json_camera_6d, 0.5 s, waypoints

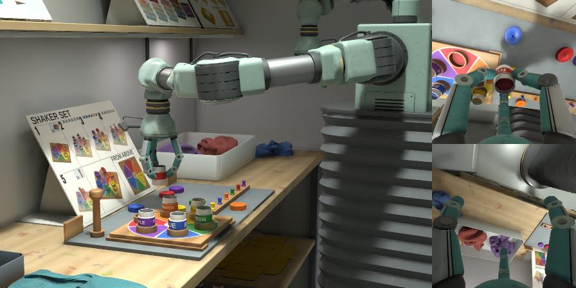R 302 -203 2087, 0 99 16, -50 14 -86, 142, tips 0 -82 147, 71 41 147, -71 41 147. L -143 70 1591, 0 99 17, -39 -16 91, 32, tips 0 24 146, 20 -12 146, -21 -12 146. Base. Camera 447, 0 -99 -16
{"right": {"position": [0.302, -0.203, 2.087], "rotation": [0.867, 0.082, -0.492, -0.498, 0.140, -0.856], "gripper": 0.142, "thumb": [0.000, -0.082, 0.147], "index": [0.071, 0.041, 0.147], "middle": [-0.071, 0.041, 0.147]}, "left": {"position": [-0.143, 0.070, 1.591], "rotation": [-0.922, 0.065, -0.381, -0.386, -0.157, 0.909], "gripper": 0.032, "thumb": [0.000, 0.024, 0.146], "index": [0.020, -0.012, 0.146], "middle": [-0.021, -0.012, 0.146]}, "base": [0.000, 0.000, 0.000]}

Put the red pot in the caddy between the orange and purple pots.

{"right": {"position": [0.302, -0.203, 2.087], "rotation": [0.867, 0.081, -0.492, -0.498, 0.141, -0.856], "gripper": 0.142, "thumb": [0.000, -0.082, 0.147], "index": [0.071, 0.041, 0.147], "middle": [-0.071, 0.041, 0.147]}, "left": {"position": [-0.167, 0.112, 1.480], "rotation": [-0.922, 0.062, -0.381, -0.386, -0.149, 0.910], "gripper": 0.017, "thumb": [0.000, 0.011, 0.140], "index": [0.004, -0.001, 0.138], "middle": [-0.004, -0.002, 0.138]}, "base": [0.000, 0.000, 0.000]}
